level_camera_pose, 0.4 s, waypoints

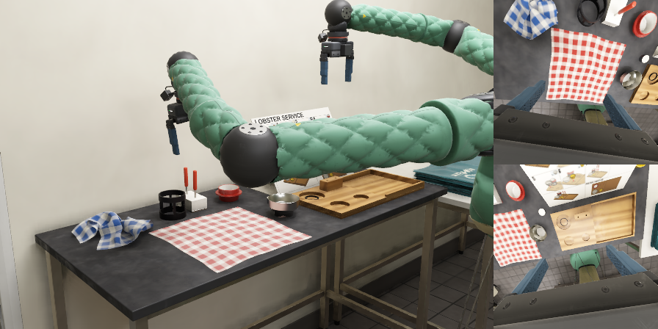R 293 166 1725, 0 100 0, 75 0 66, 110. L -144 307 1395, 10 99 8, 79 -13 61, 110. Base. Camera 583, 0 25 97, 100 1 0
R573542681500600500575500566110 L464577599510599508579487561110 B500500500

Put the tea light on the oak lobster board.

R573541681 L455571600500600500575500566110
